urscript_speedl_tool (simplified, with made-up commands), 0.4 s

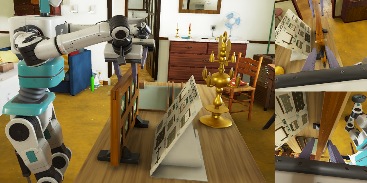R -32 278 1087, 9 80 60, -99 0 14, 47. L 9 281 1361, -11 59 -80, -99 0 14, 34. Base. Camera 546, 1 29 96, 100 -3 0

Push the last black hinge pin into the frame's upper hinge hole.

right: speedl(in_tool([-0.009, 0.005, -0.090, 0.00, 0.00, 0.00]), a=5)
right: rq_move(161)
left: speedl(in_tool([0.013, 0.010, -0.116, 0.00, 0.00, 0.00]), a=5)
left: rq_move(188)
set_base([0.000, 0.000, 0.000])
